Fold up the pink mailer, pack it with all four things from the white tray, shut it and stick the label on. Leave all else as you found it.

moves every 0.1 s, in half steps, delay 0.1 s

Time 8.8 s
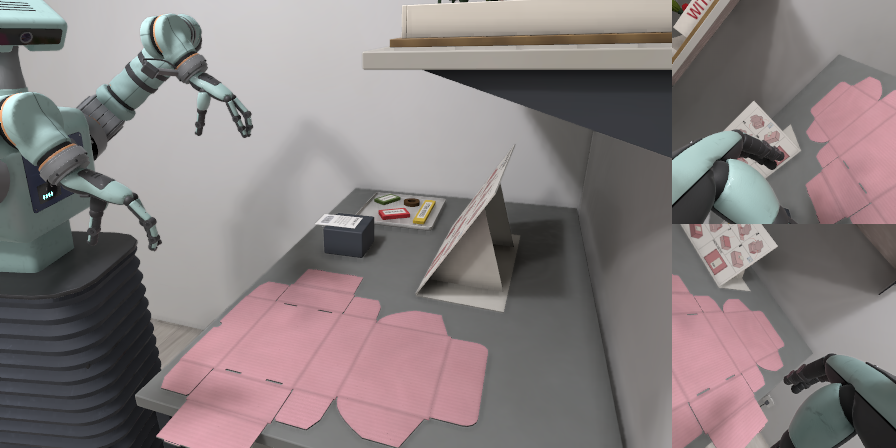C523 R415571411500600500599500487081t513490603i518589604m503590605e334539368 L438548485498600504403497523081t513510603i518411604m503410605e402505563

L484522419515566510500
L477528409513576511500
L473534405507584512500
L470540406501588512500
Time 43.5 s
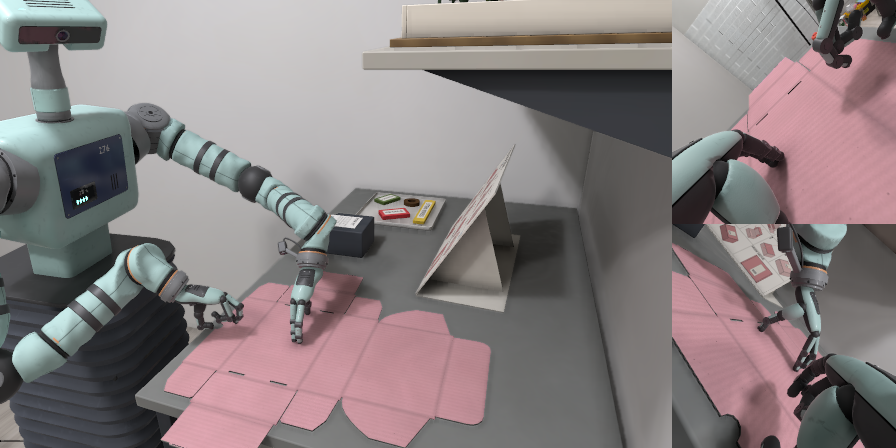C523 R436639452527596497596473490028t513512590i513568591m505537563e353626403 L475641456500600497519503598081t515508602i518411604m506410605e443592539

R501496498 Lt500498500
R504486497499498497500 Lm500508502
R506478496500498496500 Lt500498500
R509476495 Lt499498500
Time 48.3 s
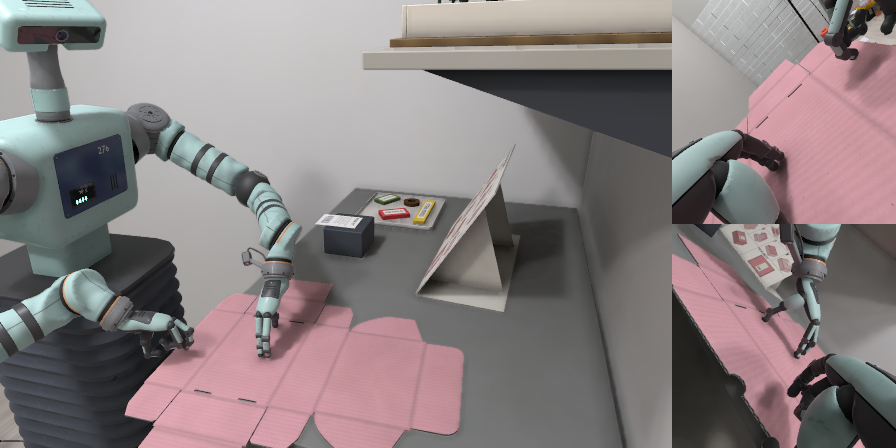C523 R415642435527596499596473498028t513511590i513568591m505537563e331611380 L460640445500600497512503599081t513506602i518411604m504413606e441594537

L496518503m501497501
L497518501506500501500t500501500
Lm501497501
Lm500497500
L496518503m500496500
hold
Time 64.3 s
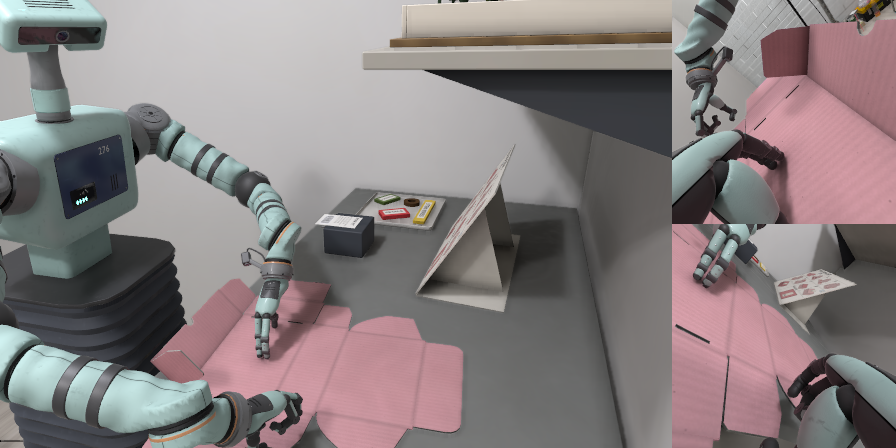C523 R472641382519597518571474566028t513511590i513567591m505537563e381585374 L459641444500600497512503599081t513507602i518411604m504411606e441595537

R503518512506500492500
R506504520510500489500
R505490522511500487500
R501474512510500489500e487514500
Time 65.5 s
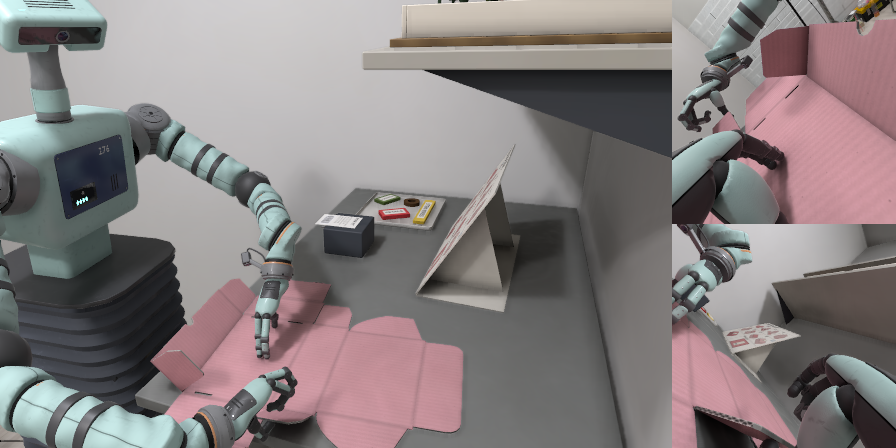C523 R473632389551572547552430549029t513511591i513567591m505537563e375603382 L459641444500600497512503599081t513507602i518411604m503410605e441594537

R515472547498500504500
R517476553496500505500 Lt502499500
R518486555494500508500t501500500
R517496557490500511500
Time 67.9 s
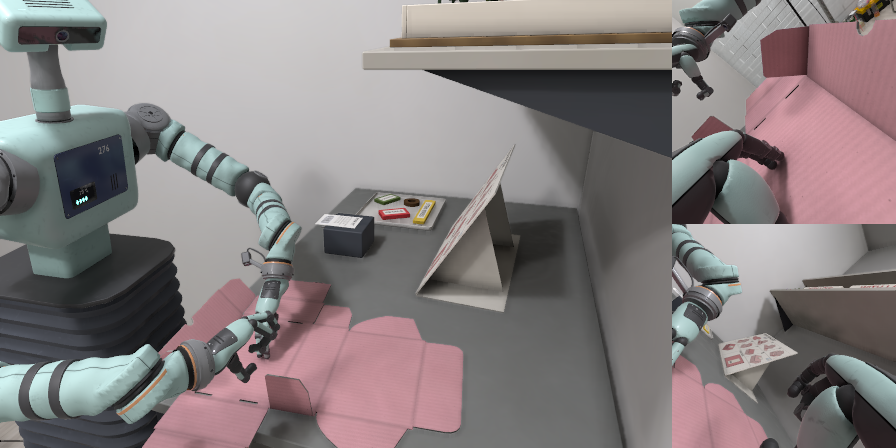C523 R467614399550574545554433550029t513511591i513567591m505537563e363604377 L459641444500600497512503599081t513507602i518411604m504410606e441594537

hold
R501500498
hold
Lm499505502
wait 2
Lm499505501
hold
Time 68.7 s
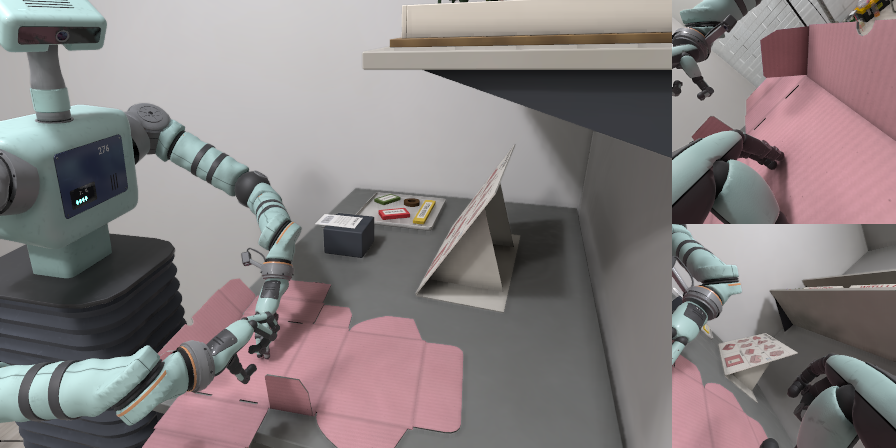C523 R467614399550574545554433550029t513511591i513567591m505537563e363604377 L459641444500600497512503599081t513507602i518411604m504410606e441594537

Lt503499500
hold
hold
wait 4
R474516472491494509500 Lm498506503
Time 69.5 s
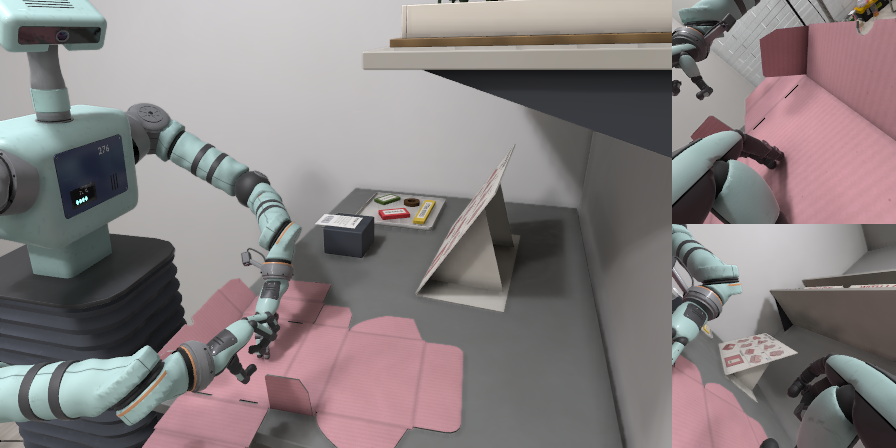C523 R467614398550574545554433550029t513511591i513567591m505537563e363604377 L459641444500600497513502599081t514507602i518411604m504410605e441594537

R445536443480490519500e472466466
R435542431476488522500e471460464
R435542431476488522500
R439542433475490524500 L500520504
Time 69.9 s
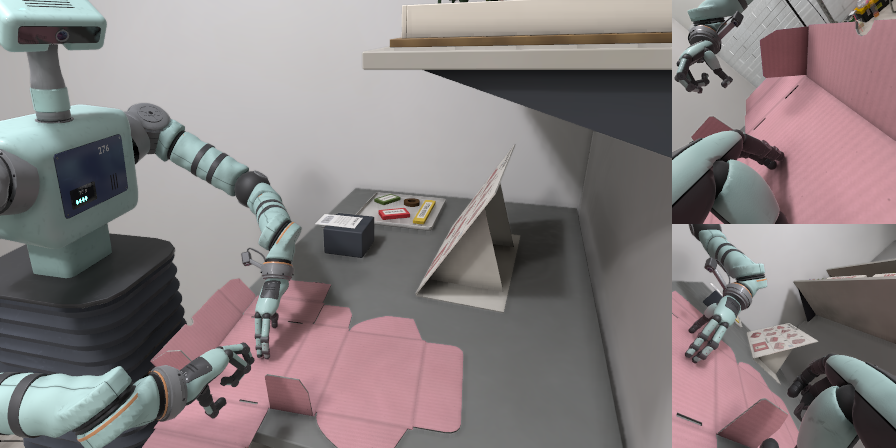C523 R455622386537585537558448563029t513511591i513567591m505537563e359598372 L459641445500600497513503599081t513507602i518411604m503410605e441594537

R439544433475490524500
R439544433475488524500
R443540439478488523500 Lm499506502
R465522461487494514500
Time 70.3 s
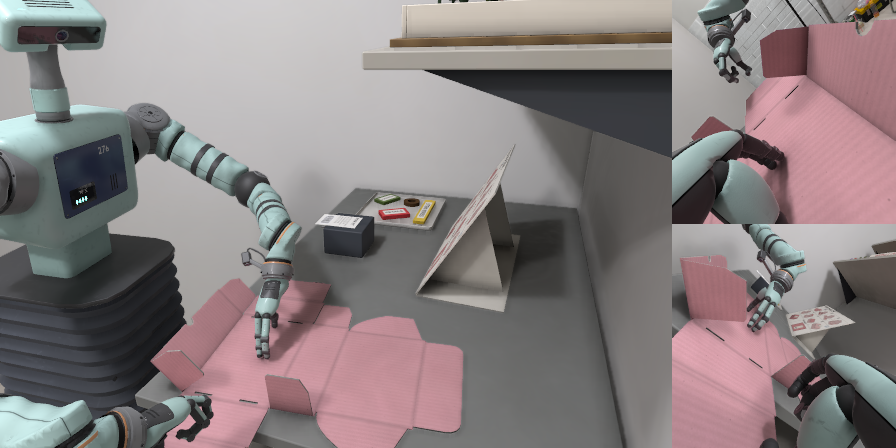C523 R441633371519595523559470575029t513511591i513567591m505537563e355592367 L459641445500600497513503599081t514507602i518411604m503410605e441594537

R488506488
hold
R504498502499500502500
hold
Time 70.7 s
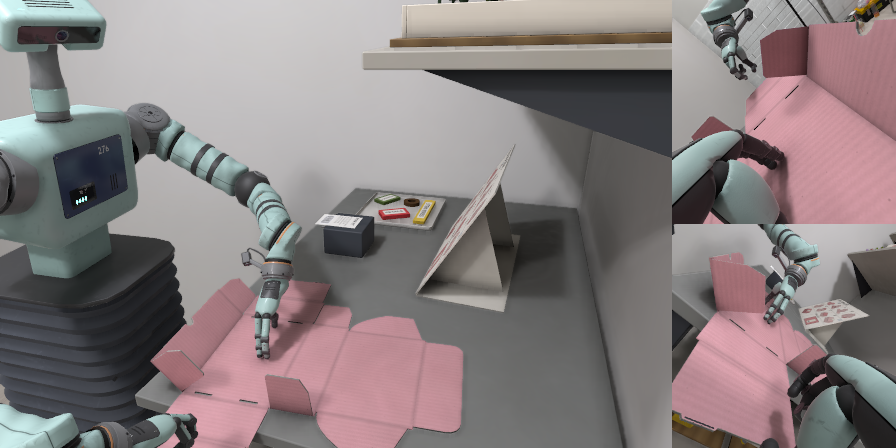C523 R438635367515597519559475577029t513511591i513567591m505537563e354590366 L459641444500600497513503599081t514507602i518411604m503410605e441594537

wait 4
R501498503 Lm499506501
hold
hold
Lt503499501
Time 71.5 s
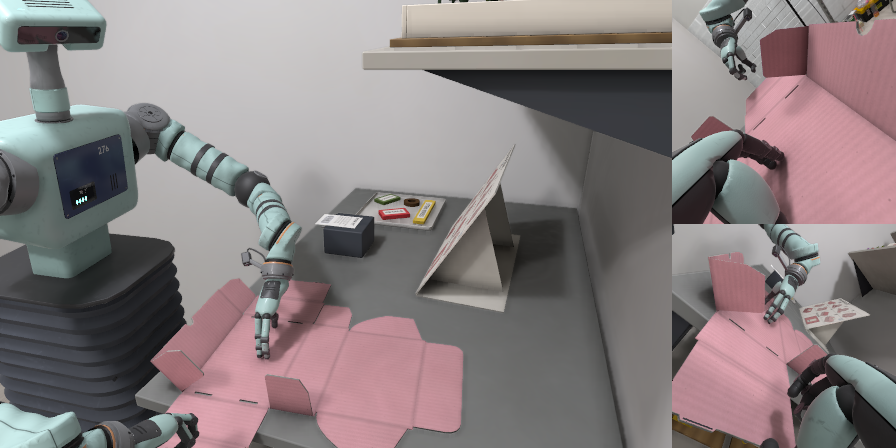C523 R438635367515597519559476577029t513511591i513567591m505537563e354590366 L459641444500600497513503599081t514507602i518411604m503410605e441594537

hold
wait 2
Lt503499500m499505503
hold
hold
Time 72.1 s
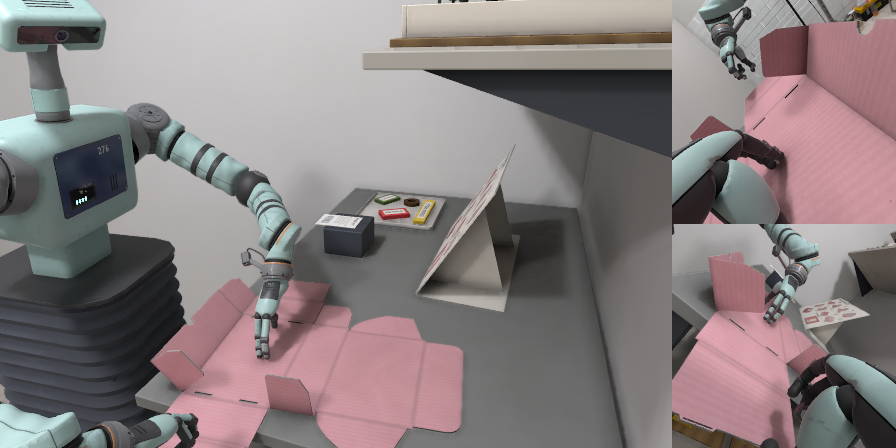C523 R438635367515597519559476577029t513511591i513567591m505537563e354590366 L459641444500600498513502599081t514507602i518411604m504411605e441594537

hold
hold
hold
R504528506501500498500
R504558511504500497500
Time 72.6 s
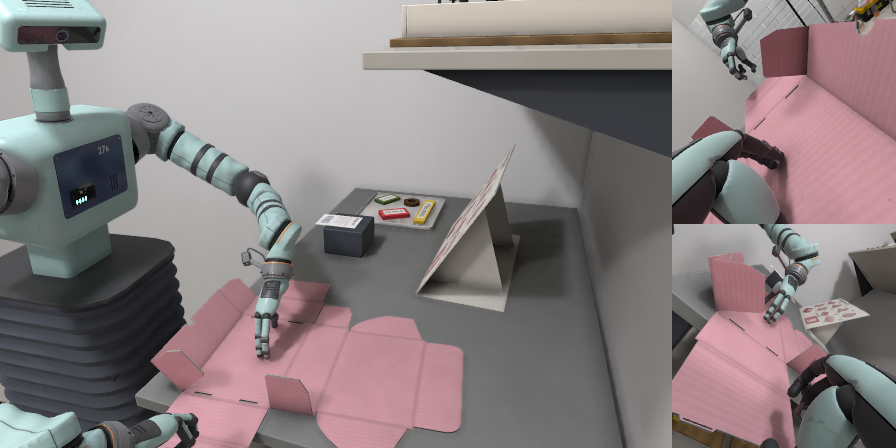C523 R438636367515597519559476577029t513511591i513567591m505537563e354590366 L459641444500600497513503599081t514507602i518411604m504410605e441594537

R504552511504500495500
R504530511506500496500
R503510517510500494500 Lm498505502
R505496522511500490500
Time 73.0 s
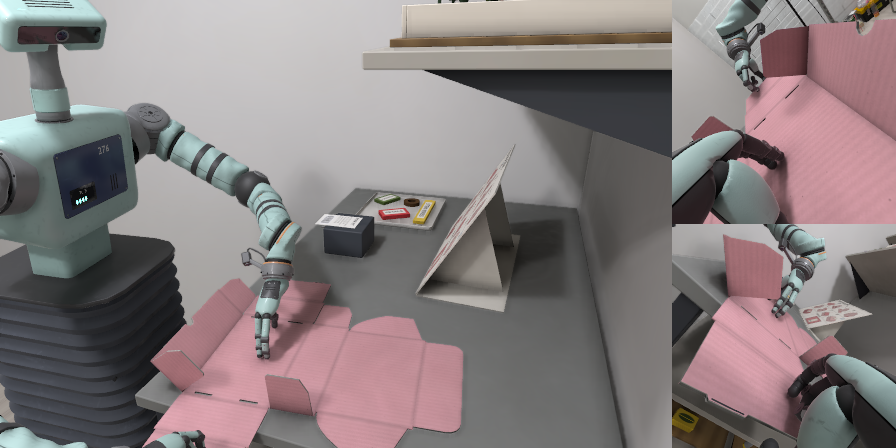C523 R439645370518595524558470576029t513511591i513567591m505537563e356596370 L459641444500600497513503599081t514507602i518411604m504410605e441594537

R504482515511500490500
R502468505511500490500
R500460504518500486500
R500460504525500481500t501501500
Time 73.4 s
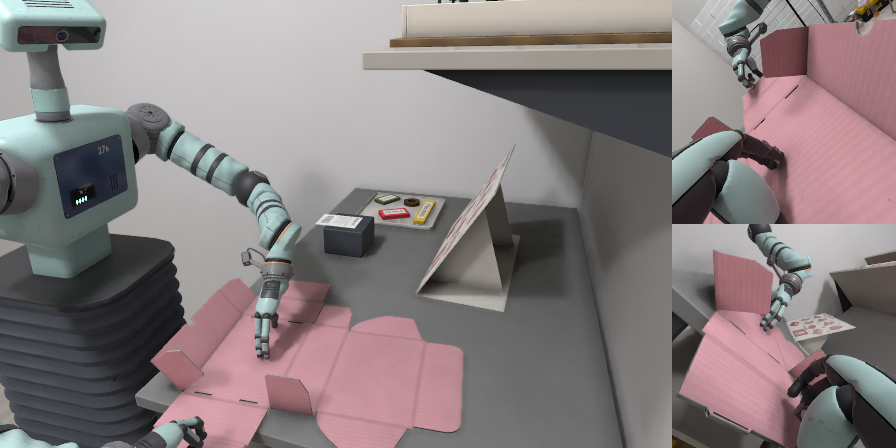C523 R439640373526591533555458573029t512510591i513567591m505537563e355598371 L459641444500600497513503599081t514507602i518411604m503410605e441594537

R500468504528500478500e505526518
R500474504529500476500e513538528
R501476507531500477500e518538533
R501476512530500479500e519536534
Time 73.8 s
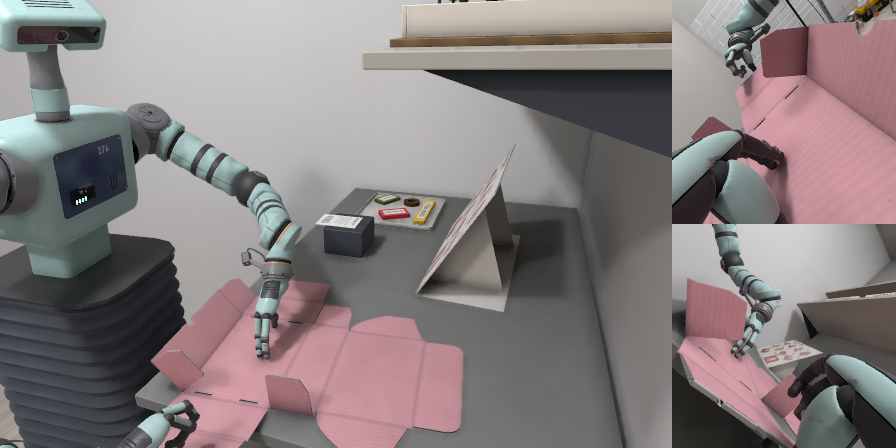C523 R440633374540576551546435561028t513511591i513567591m505537563e355603374 L459641444500600497513503599081t514507602i518411604m503410605e441594537

R503470521528500478500e518538537
R506466534528500478500e515540543
R511470545520498485500e511540545 Lm499505501
R515472552511498492500e503536539
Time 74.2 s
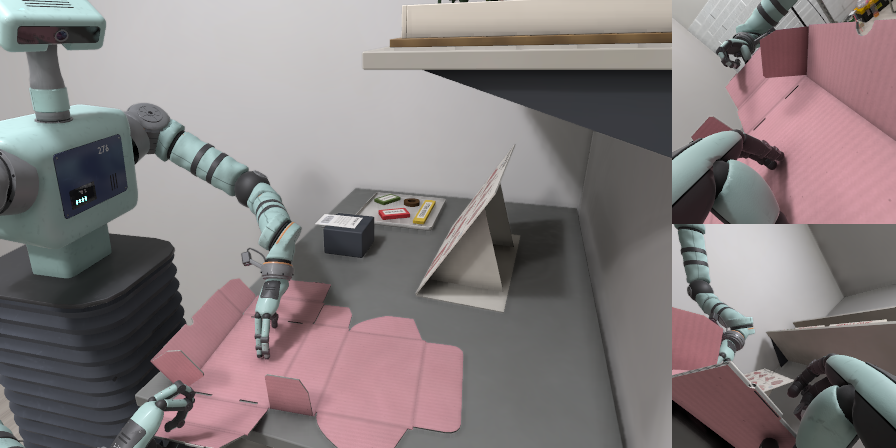C523 R440626380550556566534417545028t513511591i513567591m505537563e358611383 L459641444500600497513503599081t514507602i518411604m503410605e441594537

R516462550e493524528
R513450546
R513448546
R516452550 Lm498505502
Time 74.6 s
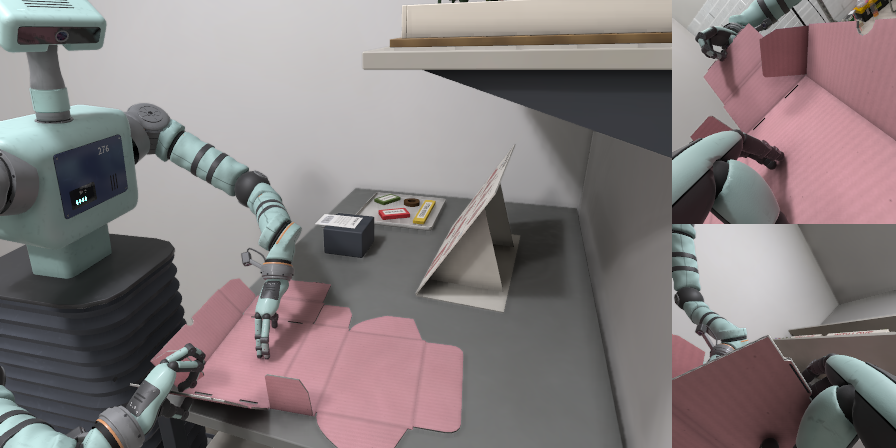C523 R443617390551554567532416543029t513511591i513567591m505537563e357617389 L459641444500600498513502599081t514507602i518411604m504411605e441594537

R516456554
R515460556
R516466559t501504498m500499498 Lm499505503
R517474561
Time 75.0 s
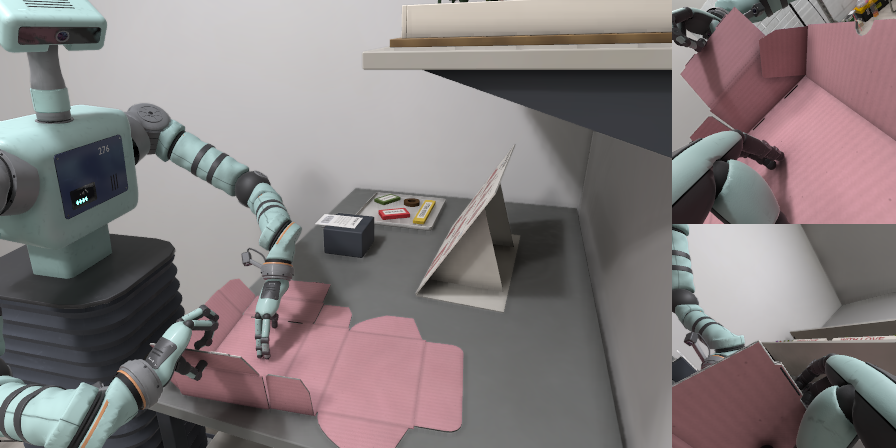C523 R447610402551554567532416544034t512506593i513567591m505538566e357620392 L459641444500600498513502599081t514507602i518411604m503410605e441594537

R518482564t502508496
R516488559t503510495 Lm499505503
R504478515501502503500t504511494
R492464465498502504500t504513493m500497494 Lt498502501m501500503
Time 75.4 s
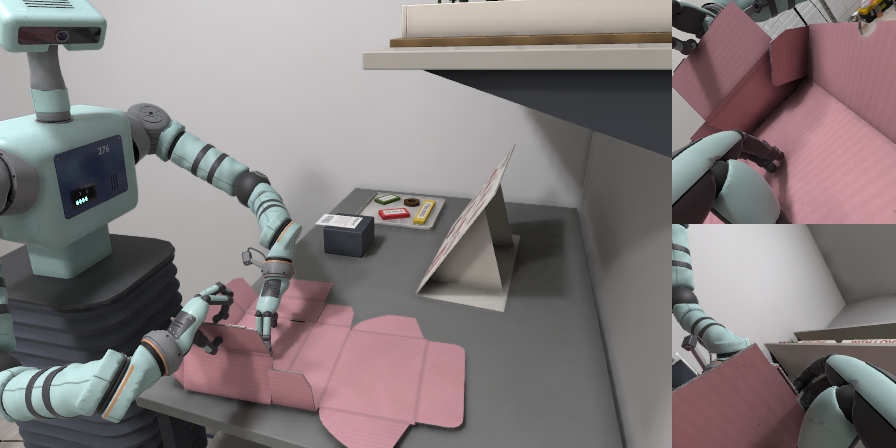C523 R449608413550555567532417545037t510504593i513567591m505539568e358623397 L460640445500600495512505599081t516507602i518411604m501415605e441595538

R485458439497500505500m500496493 Lt497503501m501498503
R482472431491500509500t501503497m500499497 Lt497502501m501497500
R484478432485500513500t501498499m500500499 Lt497502500m502497500
R487482438482500514500t500495501m500501501 Lm502496500
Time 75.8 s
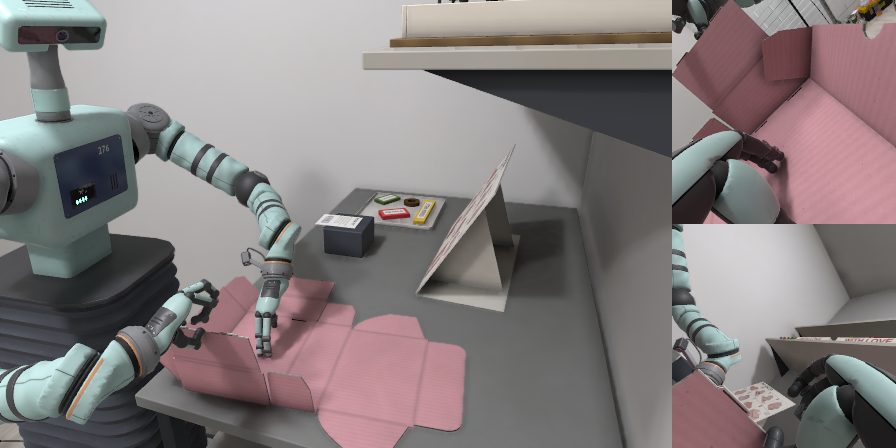C523 R446600400548561563537421549021t514518588i513567591m505536561e357616388 L459640445500600497512503599081t515508604i518411604m502414606e441595537

R492488461489500510500t499494502 Lt497502499m503495501
Rt498494502m500500501 Lt496502499m503494501
hold
Lt496502499m503493501
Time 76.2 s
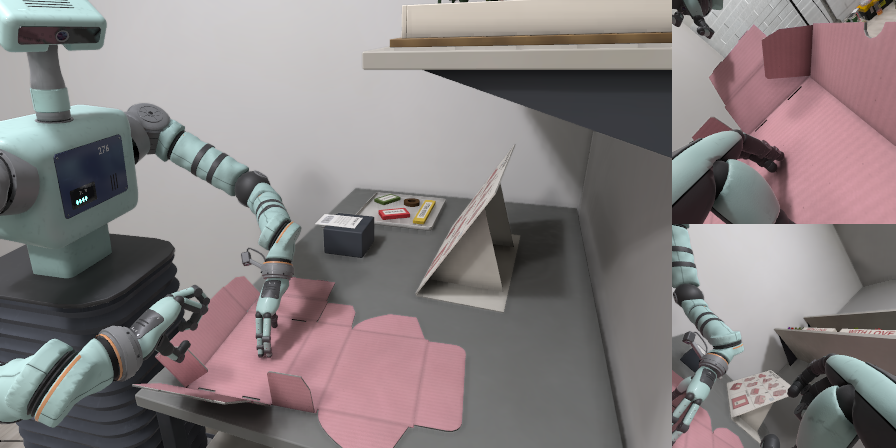C523 R444599393544568558541427555027t513512590i513567591m505537562e356610380 L459641445500600497511503599081t515509604i518411604m502414605e441594537

Lm503493500
Lt496502499m503492500
R500500500
R501500498 Lt495502499m503492500
R501500498 Lm503491500
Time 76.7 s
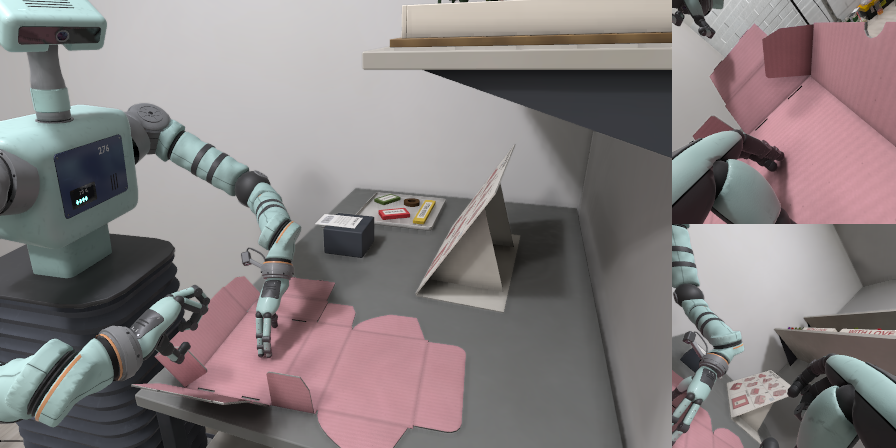C523 R444599393544568558541427555028t513511590i513567591m505537562e356610380 L459641445500600497511503599081t514508604i518411604m503413606e441594537

Lm503491499
Lt495501498m503492499
hold
Lt497499499m502498500
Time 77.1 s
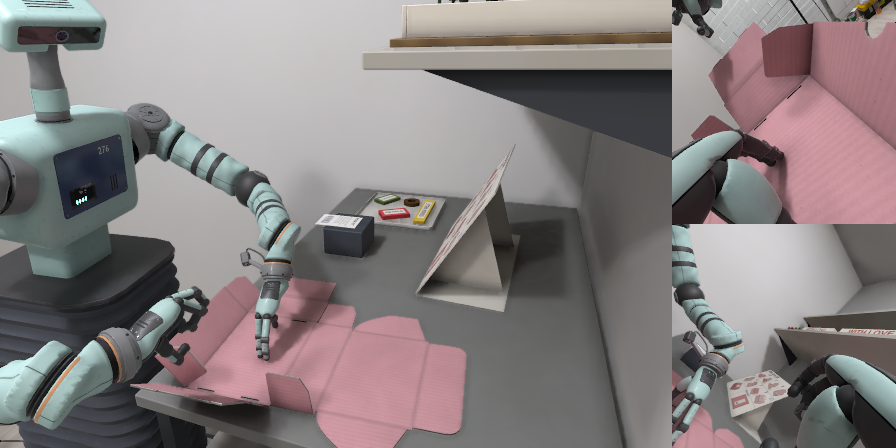C523 R444599393544568558541427555028t513511590i513567591m505537562e356610380 L459641444500600498511502599081t512509603i518411604m505406604e441594537

Lt500498501m501500501
Lt498497501m501502501
Lt501498501m500504502
Rt501499503i500503504m500500503 Lt496497500m500505502
Rt503493509i501510511m499504518 Lt497497500m500506502
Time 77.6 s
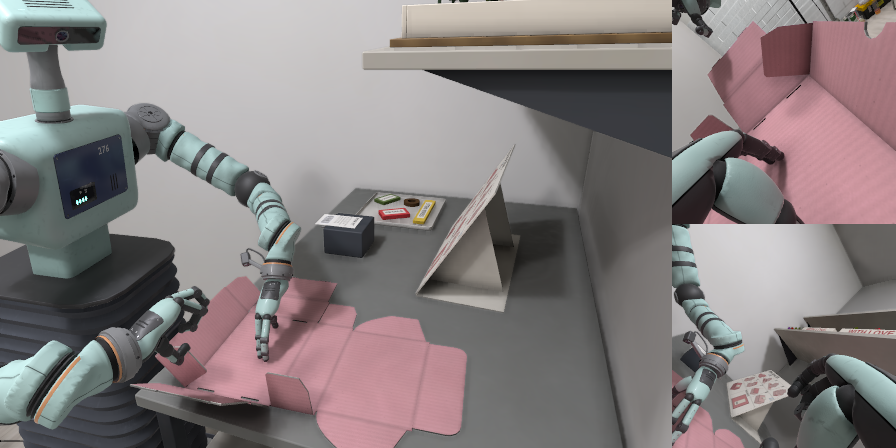C523 R444599393544568558541427555028t513511590i513567591m505537562e356610380 L459641444500600498511502599081t512508603i518411604m505404604e441594537

Rt500486512i502517512m498522536 Lt499497500m499507502
Rt499482509i504514508m499544537 Lt498497500m499509502
Rt499487504i504510502m499544522 Lt499497500m499510503
Rt500492500m500532506 Lm499511503
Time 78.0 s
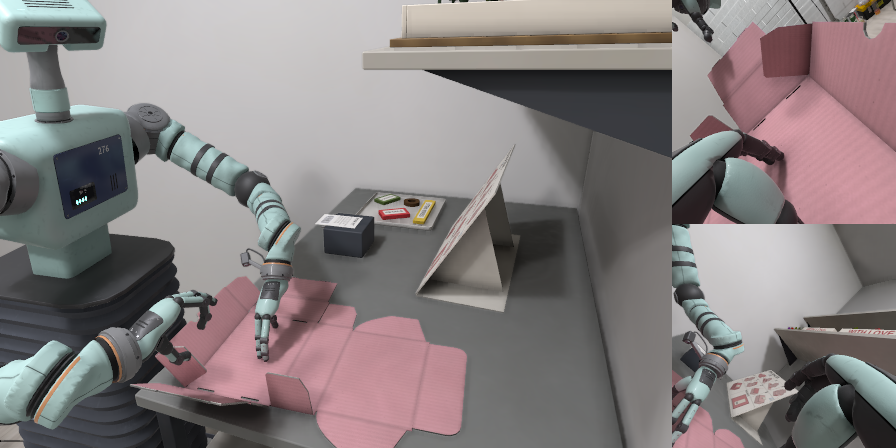C523 R444599393544568558541427555061t514497603i515585604m504556599e356610380 L459641444500600498512502599081t512509602i518411604m504404604e441594537

Rt499497500m500516500 Lt500497501m499512503
Rt499498500 Lt502497501m499513503
Lt498497501m499514503
Lm499515503
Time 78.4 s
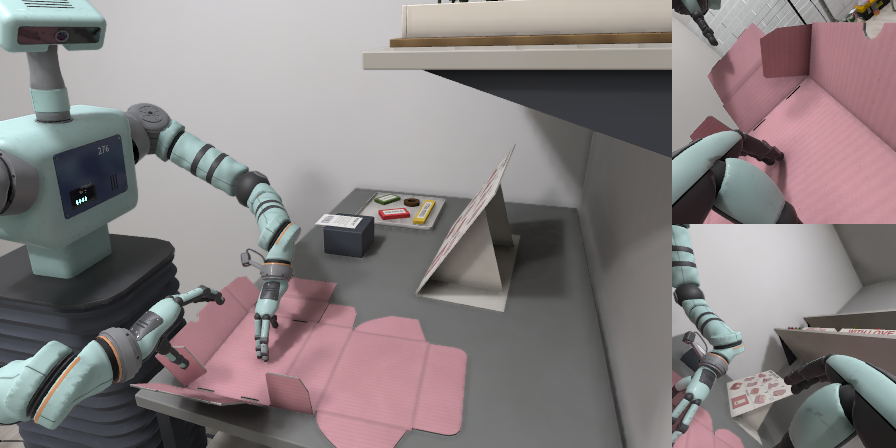C523 R444599393544568558541427555081t512489603i517589604m503589605e356610380 L459641444500600498512502599081t512509602i518411604m504405604e441594537

Lt499497501m499516503
R502500505497500501500 L501512507m499517503
R508504520489500508500 L501490507t502497501m499518504
R516506532482500514500 L499462511t498496501m500518504
R515506534481500515500 L491430524t502501501m500509501
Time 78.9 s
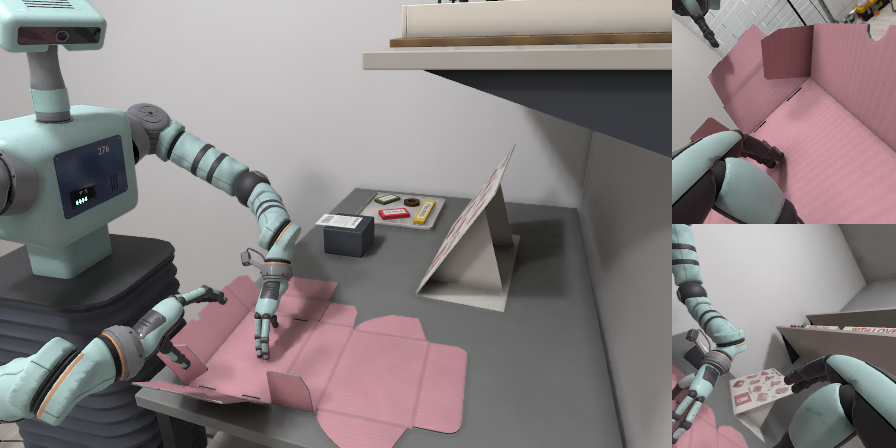C523 R445600394542571556543430557081t512489603i517589604m503590605e356610380 L459640445500600498512502599081t512508602i518411604m503414606e441594537

R509506531482500514500 L484406539t501503501m500493499
R508506530482500514500e517492497 L479398543t503504500m500489498
R510508529481500513500 L479408543498498499500t499502500m500490498
R513510528481502513500 L481448544489488495500t500501500
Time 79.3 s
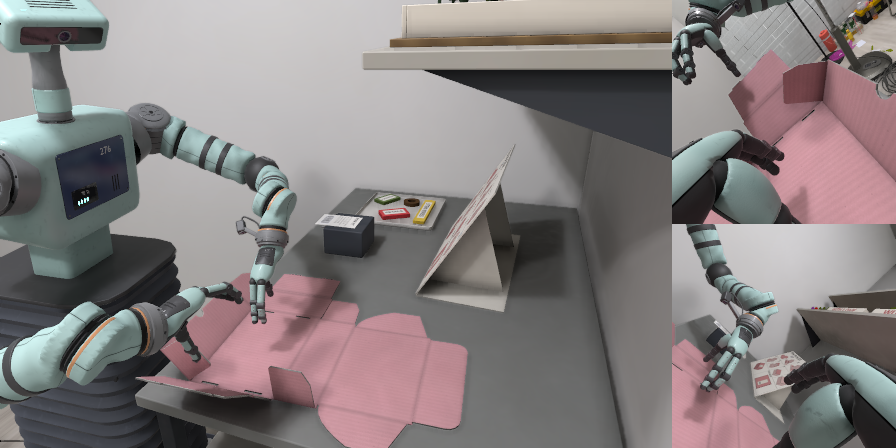C523 R448603400534583545550444566081t512489603i517589604m503590605e359607378 L457623451500600499512501599081t513509604i518411604m503416607e446585545

R513508528482502514500 L480486541481478493500m500497499
R513508528481500515500 L477500542477476493500
R513508528481500515500 L477502542475476492500
R512510530482500514500 L477502542476476491500
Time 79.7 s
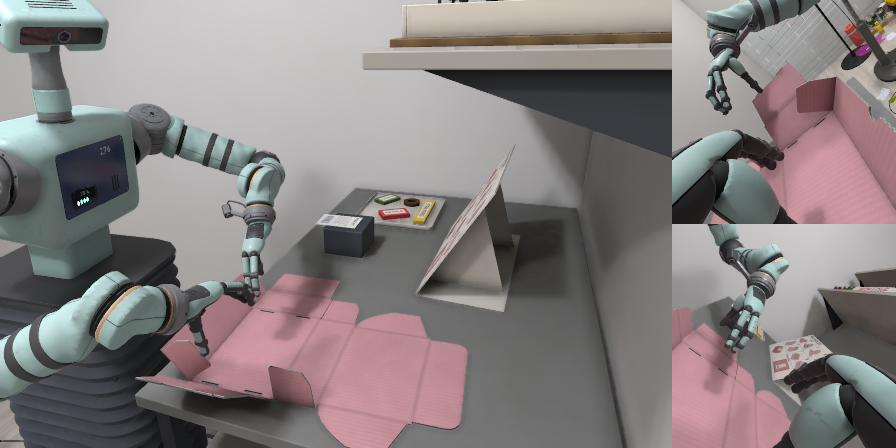C523 R451606406524591532555459573081t512489603i517589604m503590605e363604377 L453617460507599487499513599081t513510603i518411604m503410605e444588560

R510510529482500514500 L476502542476474491500
R511508528482500514500 L476504540474474490500
R513508528481500513500 L477504538474476490500
R513510528481500513500 L477504538476476491500
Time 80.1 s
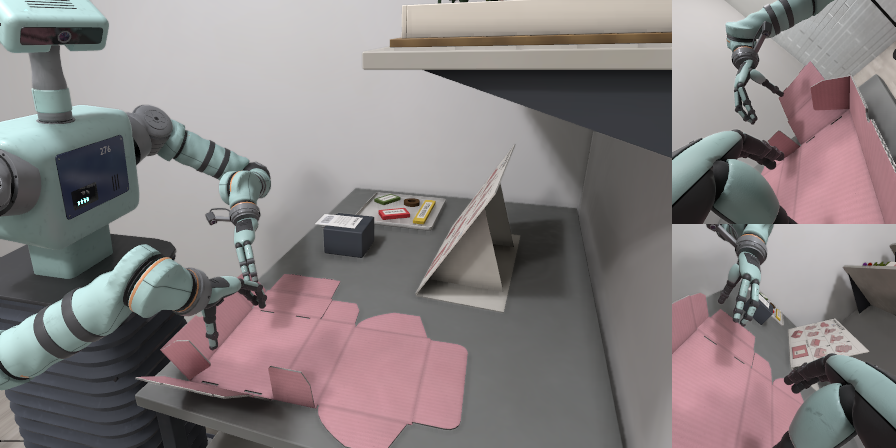C523 R454609411514597519559476577081t512489603i517589604m503590605e369599376 L448617468518594471481532593081t513510603i518411604m503410605e433600574

R513510528482500514500 L476504540476474491500
R511510528482500514500 L476504540477474489500
R511514528483500512500 L477504538477474489500
R510530525489500508500 L480508537477474489500
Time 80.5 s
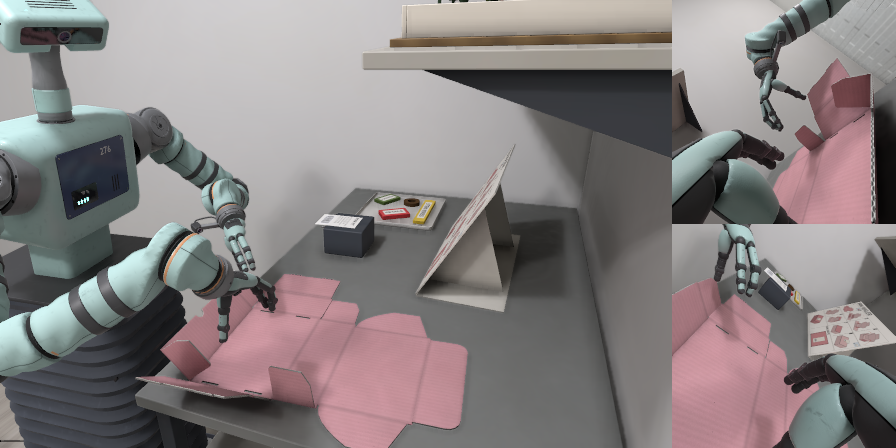C523 R456612417504600505560494579081t512489603i517589604m503590605e377595377 L444618476532585459468551580081t513510603i518411604m503410605e413614583

R508546526e511526528 L481510535477474489500
R506556525e503538530 L482512533475474488500
R505558522500500500500e500536529 L480510533475474488500
R503554517e497532525 L476506535476474491500
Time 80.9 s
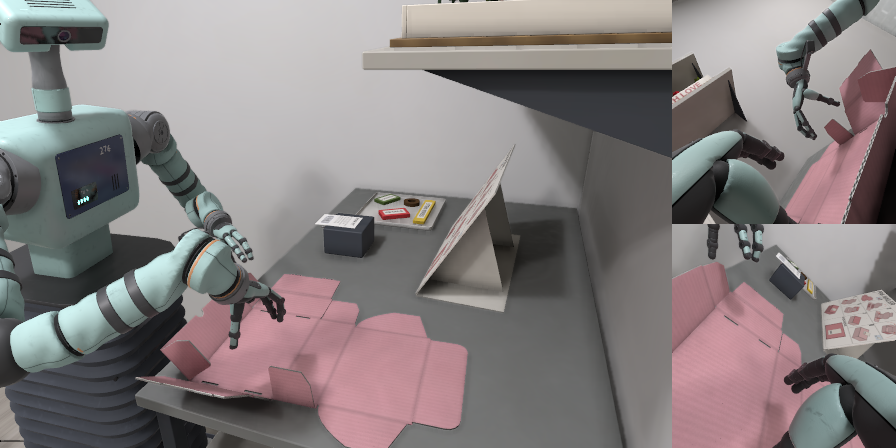C523 R458621423500600500561500580081t512489603i517589604m503590605e380599382 L440620483547574452459567562081t513510603i518411604m503410605e386623586

R501548512 L476502537476474491500
R499544506 L481506531478476490500
R499540502 L494518517482480491500
R498538499 L519546489
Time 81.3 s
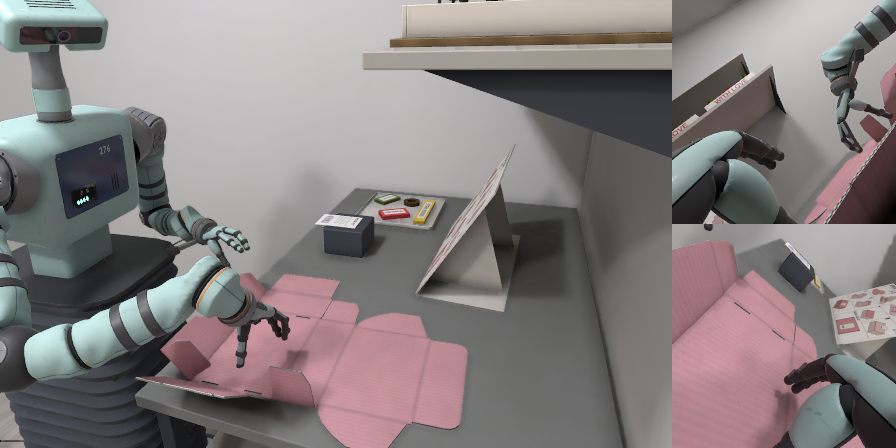C523 R459633425499600500560500580081t512489603i517589604m503590605e379605387 L436621491562561450454579540081t513510603i518411604m503410605e354626580

R499536497 L536560466
R502526501 L533536467
R499518502 L520504481
R496516503 L514490489
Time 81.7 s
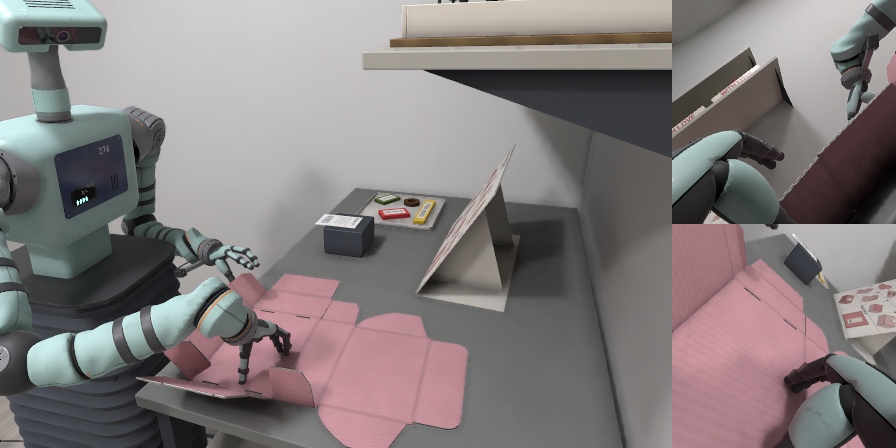C523 R459641425500600501560499580081t512489603i517589604m504590605e378608389 L442631486565557450454582535081t513510603i518411604m503410605e350629567

R496520503 L517486488
R497520501t501500500m501498502 L530474488
L542462487
Rm502498503 L543458476502500501500
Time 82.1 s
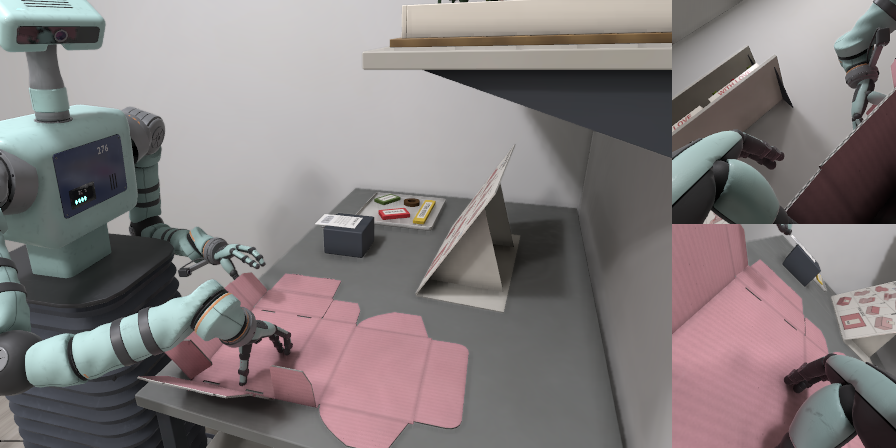C523 R459641425502600502561498579081t511489603i517589604m502591604e377609389 L446627483565557450454582535081t513510603i518411604m503410605e358631566

Rt502501501 L538458463505500504500
Rt502502501m502498503 L531464450508500511500t500498501
Rt503502501 L519472442510500516500e571506454
L506480436512500517500t502495502e568500451
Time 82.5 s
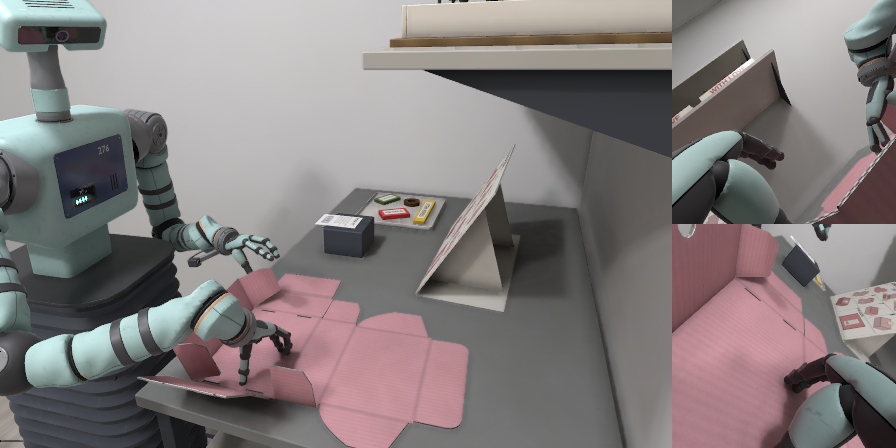C523 R459641425502600502561497579081t512488603i517589604m503590604e377609389 L454620476563562452451579538081t511515602i518411604m503410605e374633562

L497488437514500518500t503494502e567496452
Rt502502501m501498503 L487500438512500517500t503494502e556494454
Rm501497503 L479512443512500517500t503495502e542494458
L470522452513500515500e532492466
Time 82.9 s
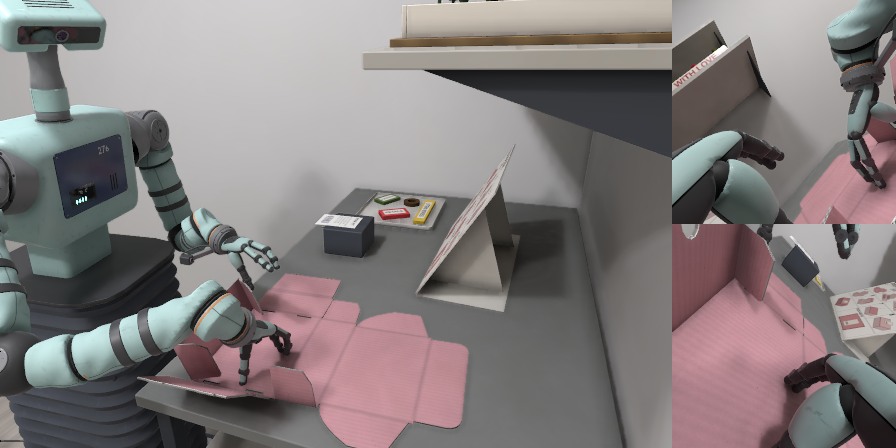C523 R459641425503600502561497579081t512489603i517589604m503590605e377609389 L453618462554573458442568544081t512509603i518411604m503410605e388632552

L465530463511500514500t502499500e525494481
L460536476506500510500t502501500e507498495
L466534488505500509500t502502499e490502497
Rt503502501 L491518496512500517500t501504499e502498483
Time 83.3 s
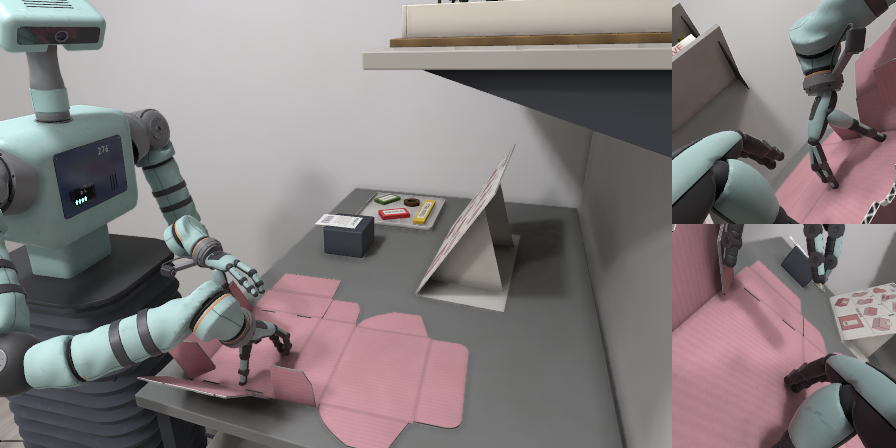C523 R459641425503600502561496579081t513489603i517589604m503591605e376609389 L445625454547581464436559549081t513506604i518411604m503410605e393631548

Rm501496502 L517502497519502525500e531490468
L529494496522504528500t500506498e550482464
L531492500522504528500e558478463
L537488507523506526500t499504498e559474469
